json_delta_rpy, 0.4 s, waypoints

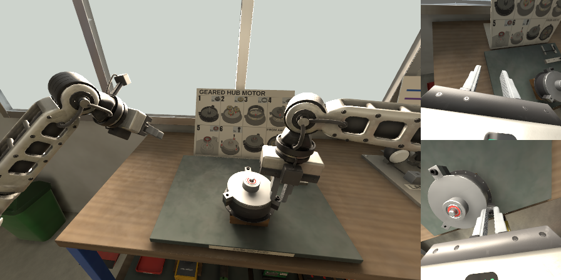R 420 -127 125, 0 1 -100, -14 -99 -1, 14. L 536 218 215, 65 -28 -71, -39 -92 0, 44. Base. Camera 130 9 440, 86 8 -51, 10 -100 0

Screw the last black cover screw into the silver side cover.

{"right": {"position": {"x": -0.1, "y": -0.1, "z": -0.8}, "rotation": {"roll": -0.3, "pitch": -0.4, "yaw": 51.1}}, "left": {"position": {"x": 0.1, "y": 0.0, "z": -0.1}}, "base": {"forward": -0.1, "left": 0.0, "turn_left": 0.0}}
